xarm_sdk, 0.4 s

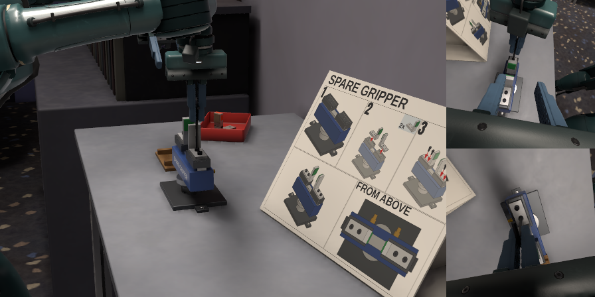R 452 31 186, 1 0 -100, -99 12 -1, 5. L 435 174 265, 0 -82 -58, -100 1 -1, 42. Base. Camera 144 -1207 541, 27 91 -31, 96 -28 0
right.set_servo_cartesian([452.1, 31.3, 186.1, -179.6, -0.2, -97.1])
right.set_gripper_position(36)
left.set_servo_cartesian([435.1, 174.0, 264.9, -179.4, -54.7, -90.9])
left.set_gripper_position(328)
base.move(0.0, 0.0, 0.0)

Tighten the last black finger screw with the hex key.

right.set_servo_cartesian([450.3, 32.7, 184.0, -179.5, 0.2, -151.1])
right.set_gripper_position(0)
left.set_servo_cartesian([435.4, 174.2, 264.6, -179.5, -54.7, -90.9])
